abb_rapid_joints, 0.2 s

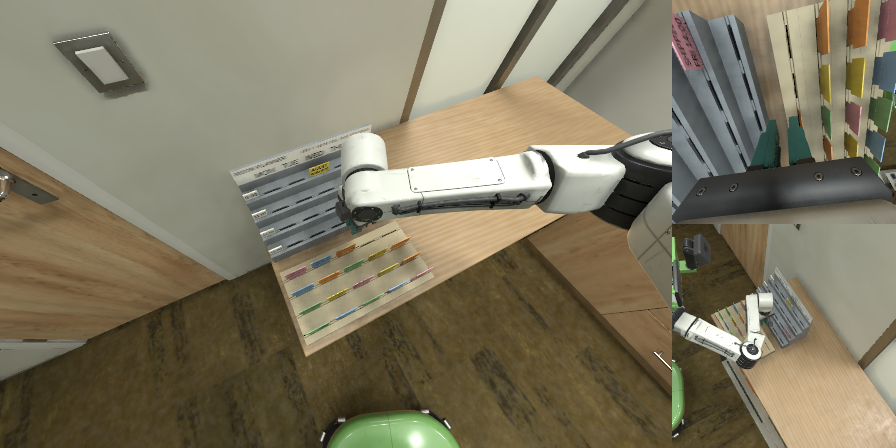R joints 37 76 -110 117 68 -79 -27, 766 124 92, 0 0 -100, -93 -37 0, 16. Torso joints 521. Base. Head -4 62. Camera 507 190 596, 47 -4 -88, -8 -100 0
MoveAbsJ [36.7,76.5,-110.5,116.9,68.2,-78.5,-26.8], vmax, fine, tool0;
g_MoveTo 15.9;
Set_torso [520.7];
Set_base [0.0,0.0,0.0];
Set_head [-4.3,61.9];

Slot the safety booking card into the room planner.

MoveAbsJ [35.6,74.3,-113.7,120.2,64.0,-78.5,-21.3], vmax, fine, tool0;
Set_base [0.3,-0.1,0.0];
Set_head [-4.4,61.9];
